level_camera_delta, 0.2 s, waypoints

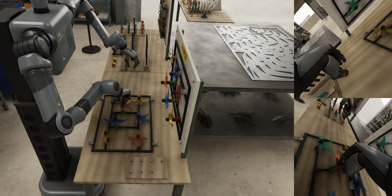R -115 822 1003, 2 100 5, 50 -5 86, 10, tips 17 32 123, 25 61 125, 6 56 124, -13 40 64. L -81 777 1366, 1 100 1, -99 1 16, 26, tips 16 -26 124, 25 -68 125, 6 -68 124, -13 -40 66. Base. Camera 913, 2 62 79, 100 -4 0

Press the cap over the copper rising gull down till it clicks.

R500499500500500500490t501509497i499495499m500496499r500500498 L500500500500500500499t500499500i500500500m500500500r500500500 B500500500
